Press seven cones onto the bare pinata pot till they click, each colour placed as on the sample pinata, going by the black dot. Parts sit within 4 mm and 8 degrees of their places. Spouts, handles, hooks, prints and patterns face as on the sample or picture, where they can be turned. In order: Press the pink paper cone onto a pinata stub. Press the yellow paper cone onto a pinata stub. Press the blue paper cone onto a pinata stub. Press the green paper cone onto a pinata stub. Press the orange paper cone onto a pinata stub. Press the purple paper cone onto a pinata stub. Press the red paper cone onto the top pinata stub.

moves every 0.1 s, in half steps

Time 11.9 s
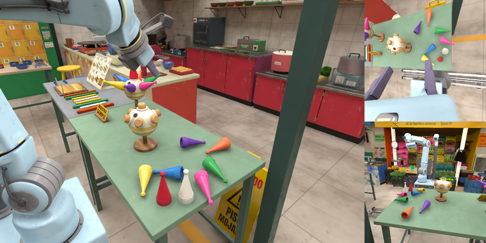C526 R480531390534573559573519434072e381498359

R500500500500500500460
R503508500497500500460
R510520498496498499460
R521542498489496498500
R531566496479494496500
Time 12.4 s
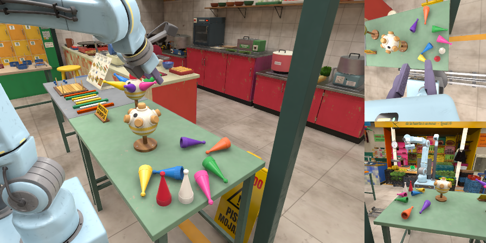C526 R483538389534577554574514434032e384498359

R541590497469492492500
R549610497461488488500
R554616498460482487500
R555618497459478486500
R555618494461476486500
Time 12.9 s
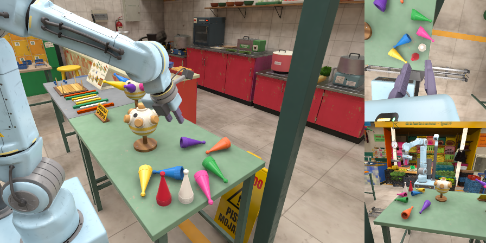C526 R497568388537588530583483447030e400496362

R554618496468472487500
R555616497477468492500
R555616494486466498500
R554618493496464504500
R552616491503462511500
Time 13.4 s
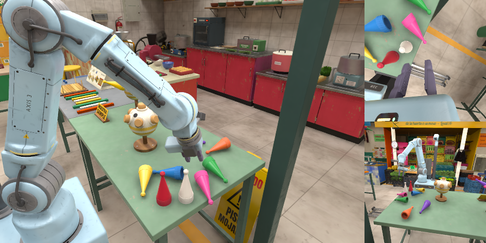C526 R512601387530591528595476479030e431501364

R552612491510464515500e642560460
R548608490516466521500e638574446
R542602490518470522500e626584448
R535588495516476521500e603582457
R524568498513484518500
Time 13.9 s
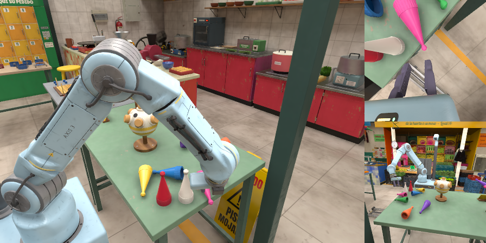C526 R524628385502589545600495504030e466521352

R517548499509490511500
R509530503506494505500
R502516504
R500508503
R500502503500500500500
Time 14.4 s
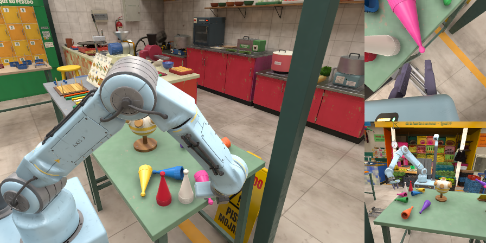C526 R526634385497587549600499508030e473529350

hold
hold
hold
R500512506
R500526514
R501544525
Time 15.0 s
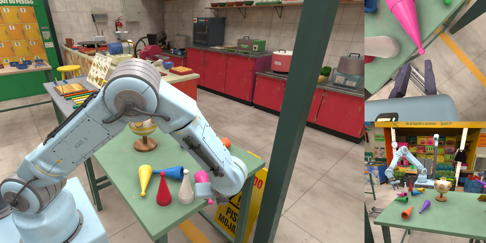C526 R526637387497587549600499508030e475531350

R499554530
R498550526
R498536520
R499522513
R499514507
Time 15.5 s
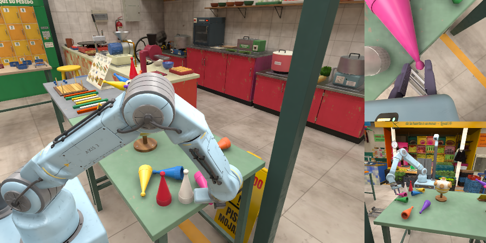C526 R526647393497587549600499508030e481538353

hold
R502510504500500500500
hold
hold
R502514507
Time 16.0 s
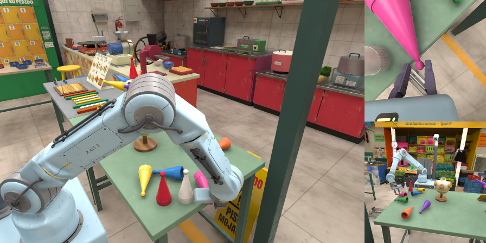C526 R526648393495587549600501508030e482538353

R503516508
R503518508
hold
hold
R502516507500502494469
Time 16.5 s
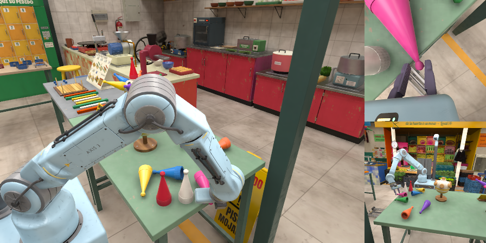C526 R526648393494587549600502509031e482539354

hold
hold
R503512508
hold
hold
hold
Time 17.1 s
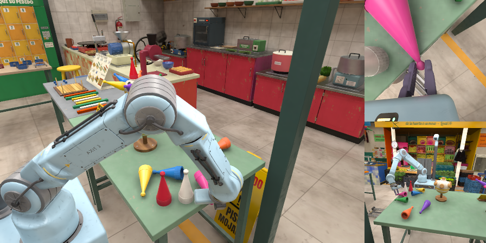C526 R526649393495587549600500509017e482539353

hold
R502496507
R500478511
R493446519
R485418527500498500500
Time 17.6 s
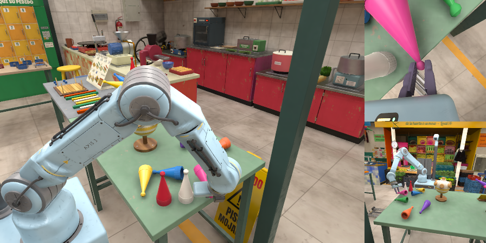C526 R525641396497587549600499508017e479535355

R477406547496492496500
R471404563490484490500e435432549
R463408575484468479500
R459416579482456469500
R457422589483448459500
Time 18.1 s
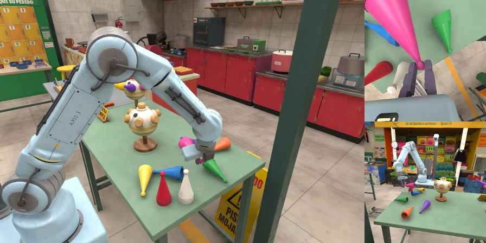C526 R515616416502593537592483535017e460517369

R459430590486446451500
R458434598491446442500
R456438599497452442500
R458440598500464450500
R459442593502478463500
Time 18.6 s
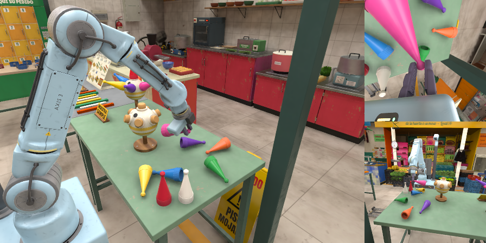C526 R504598442532587538552450569017e439506380

R460450586501490482500
R461460576500496494500
R468476558
R474490536
R484500517
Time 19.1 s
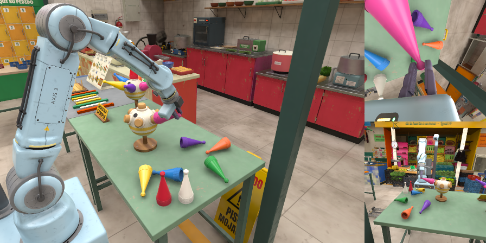C526 R495591458535585540547447571017e429504388

R490502507
R494502503
R499502501
hold
hold
hold
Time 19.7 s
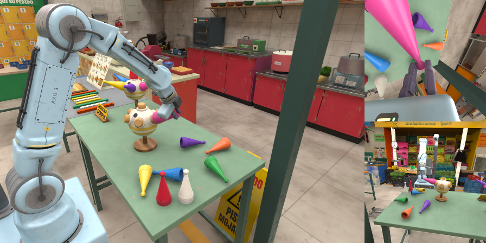C526 R494591459535585540547447571017e428504389

R501504501497504494500
R501508501498508490500
R497506503498506493500
hold
R497500503
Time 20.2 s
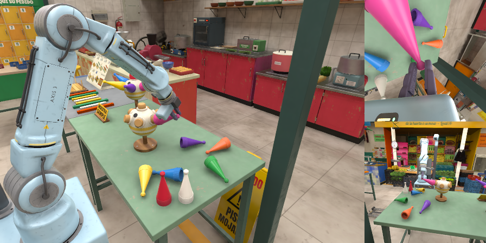C526 R494592459541584537547446570017e426505392

R492504506
R486506509
R486506509
R492504506
hold
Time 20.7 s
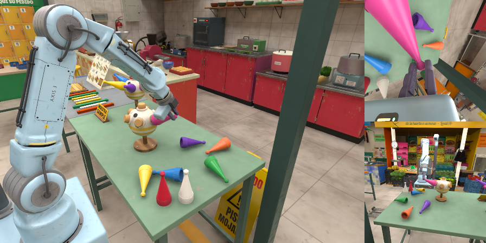C526 R491593461541584537547446570017e424505393

hold
R500500500
R499500501
R494502503
R490506507
R486506509
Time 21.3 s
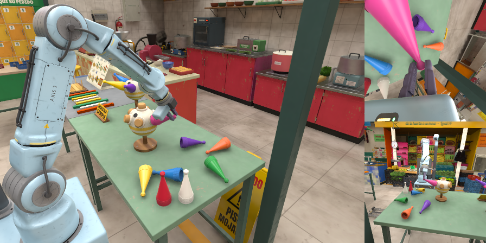C526 R490594462541584537547446570017e424505394

R487506507
R487506507
R489508509
hold
hold
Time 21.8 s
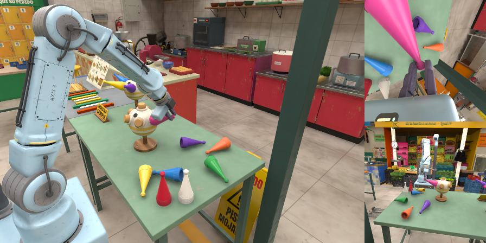C526 R489594463541583537547446570017e422505396

R497504500
R503500497
R503498497
hold
hold
R501500499500500500513
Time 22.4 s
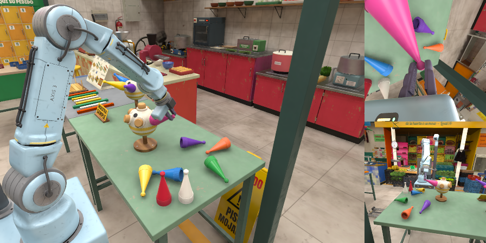C526 R489594463541584537547446570017e423505395

R500500500
hold
hold
hold
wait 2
R497488497
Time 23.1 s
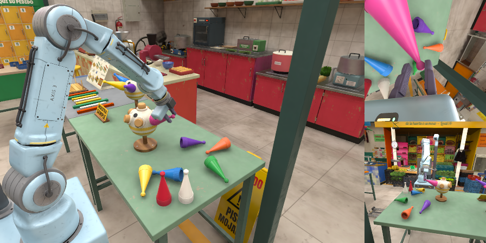C526 R489594463541583537547446570030e423505395

R494474495
R488460489499496499500
R484460485493490496500
R475478465486478492500
R466500446478464488500
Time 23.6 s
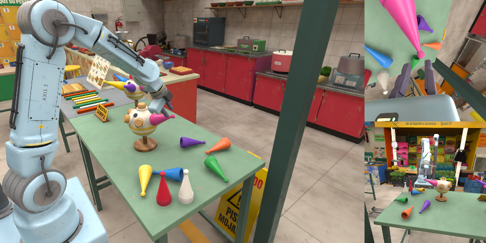C526 R485586459540584536538449577030e418502388

R465524435470452483500
R464544430461438480500
R467552433458432480500
R470554436457430482500
R474550443459430486500
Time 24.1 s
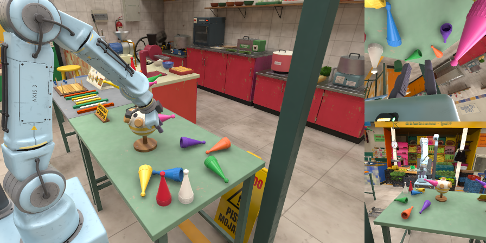C526 R476597441538588528480479596030e415499380

R476550444457428490500
R476548444457428496500
R473550444456428500500
R474548446458432507500
R476544447459436511500
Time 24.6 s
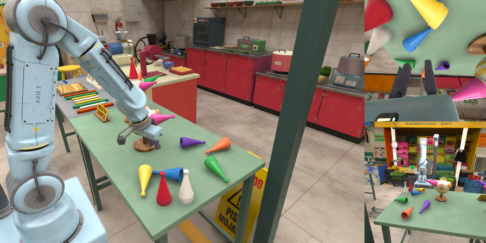C526 R468611425526596512423513563030e420500380

R477544446461438518500
R473546441460438525500
R474548440461442529500e560520512
R474548443464448532500
R480544451473460529500
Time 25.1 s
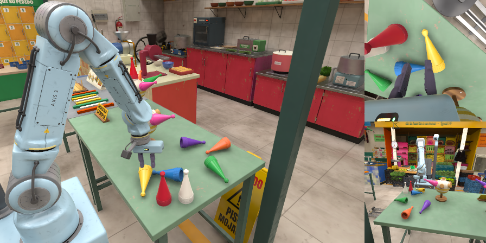C526 R462624409503599484400504508030e434505383

R486536468482474522500
R492524482490486513500
R497516492495492509500
R498508496
hold
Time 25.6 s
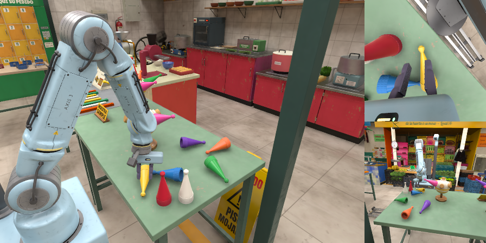C526 R459630404493596474401491494030e442509386

R500500500
hold
hold
R497514497
R498530493
R497548489499500499500
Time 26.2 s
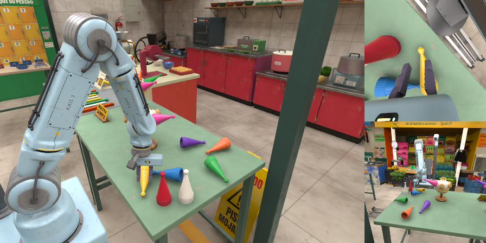C526 R459634404494596474401492494030e444510388

R495560485499500499500
R497554486
R498540487
R497526492
R498516496
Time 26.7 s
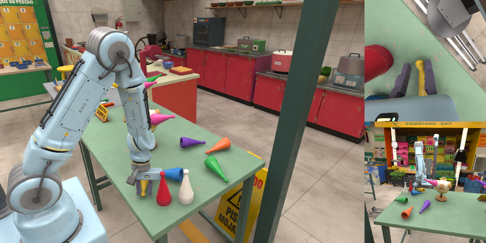C526 R458646400494596474401492494030e452518397

hold
R500502500
hold
hold
R500500500500500500470
hold
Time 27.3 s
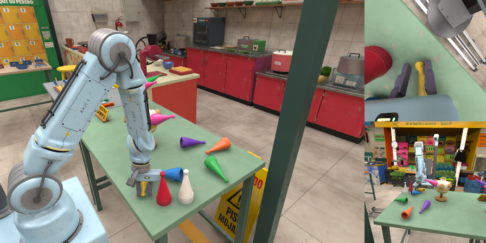C526 R458647400494596474400493494030e452519398

hold
hold
hold
hold
hold
hold
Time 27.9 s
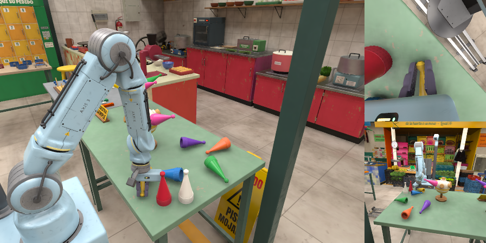C526 R458647400494596474400493494017e452519398

R497488506
R492472514
R476454535501506499500
R459440555501514499500
R438430568501524496500
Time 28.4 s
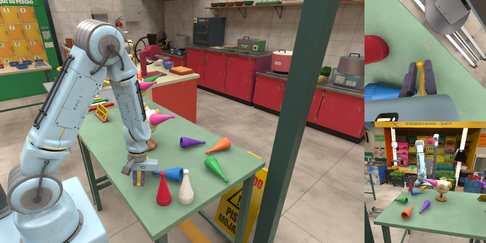C526 R453638408494597475400494499017e444512394

R424426574503536494500
R415426576504546496500
R412430571503552500500
R409430571500556508500
R406428571495558517500
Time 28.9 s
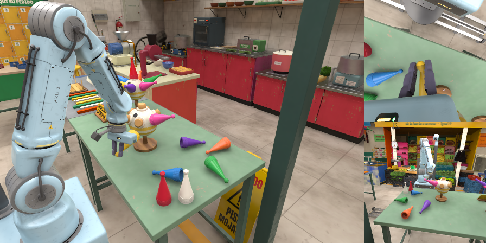C526 R430617428486597481409495541017e424503390

R407430572488558524500
R406430576481558532500
R413434583474552539500
R421438590472546545500
R439448591473536543500
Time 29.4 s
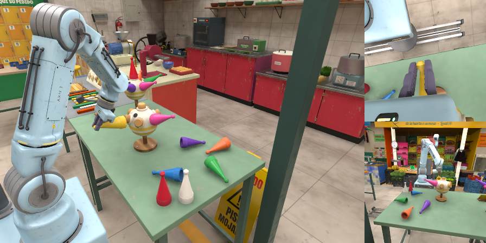C526 R406598449448583480444485581017e424506396

R460460583477524536500
R484478567484516523500
R499492548490510513500
R507500528
R509504514
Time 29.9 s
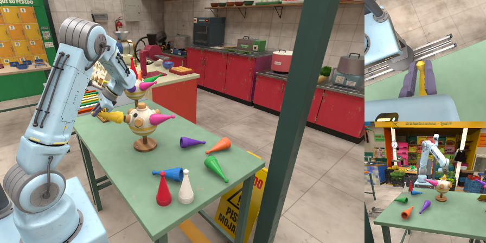C526 R401592465430568478458486590017e431513408

R506504505500500500500
R504502501
hold
hold
hold
R501502501501502499500
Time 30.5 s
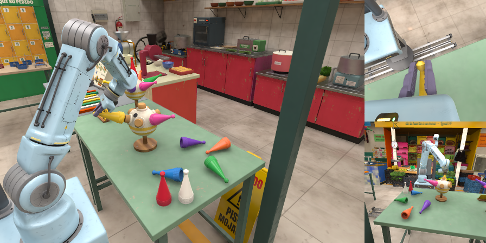C526 R402593466430568478458486590017e431514409

R503504500500504497500
R504504501
R507504504
R513504507
R516506507
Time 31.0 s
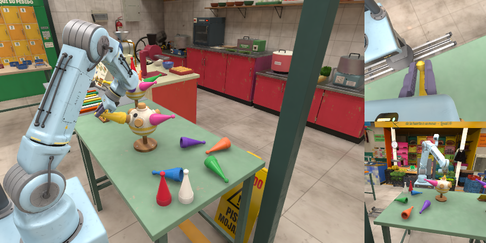C526 R403594467431569479460487590017e432514409

hold
R503502503
hold
hold
R506502503
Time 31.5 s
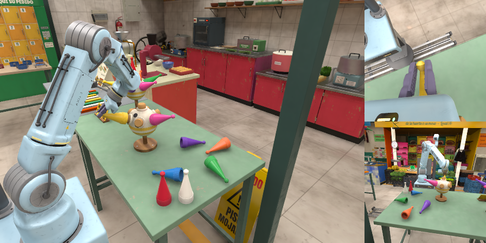C526 R405595467431569479460487590017e433515410

R511504505
R514506508
R513506507
R514506505
R514504505
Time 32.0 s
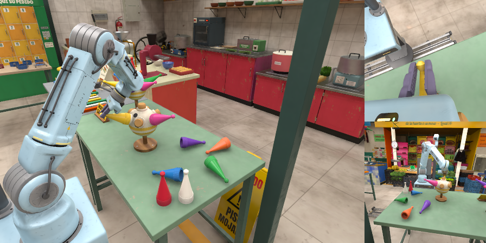C526 R408596469430569479460487591017e435517412

R514504505
hold
hold
R506502503
R499500499
hold
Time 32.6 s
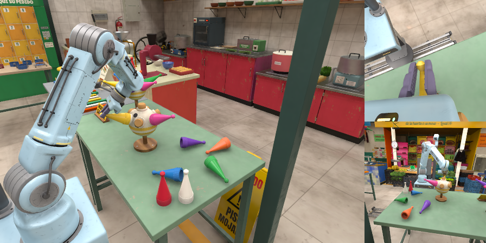C526 R408595469430569479460487591017e435517411

R499500499
hold
hold
R500500500501500499513
hold
hold
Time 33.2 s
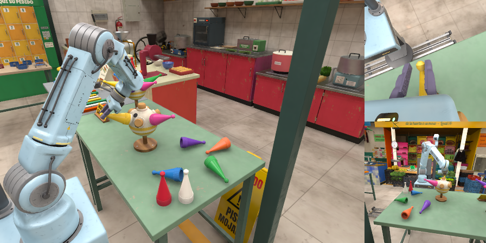C526 R408595469431569480460486591030e435516411

R500500500
hold
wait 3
R506492505
R515482514
R523474516501496496500
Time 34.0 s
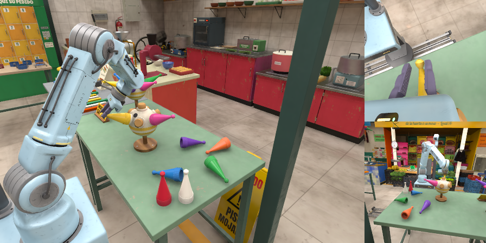C526 R409594470431569480460487591030e435517411

R530474512507490490500
R544482492516478480500
R558494467522466468500
R565506449526450461500
R563518441527438460500
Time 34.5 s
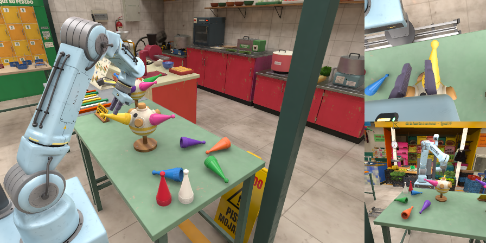C526 R422590465455586477434486574030e432512405

R559528440521428463500
R555534442516422466500
R552538445512420473500
R548542446505418480500
R545546449500416486500
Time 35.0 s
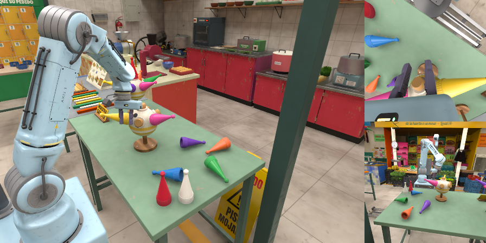C526 R437600450500597474401502510030e426506396

R544550453495416490500e508498486
R545550455493416493500
R547554456490416496500
R547560459489416498500
R551568460489418498500
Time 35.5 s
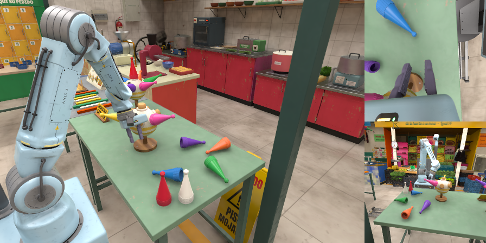C526 R450615437526594478425505434030e430507394

R547568467489430495500
R543562475490442493500
R533550482494460495500
R522538488496476496500
R513524495498486496500
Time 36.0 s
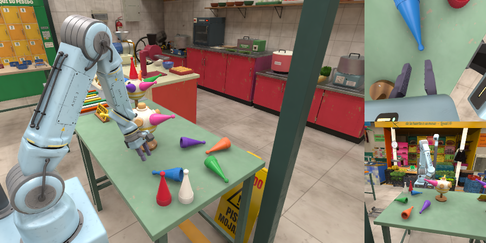C526 R460630431539591485464500407030e437512400

R508514497500492497500
R504506498
hold
hold
hold
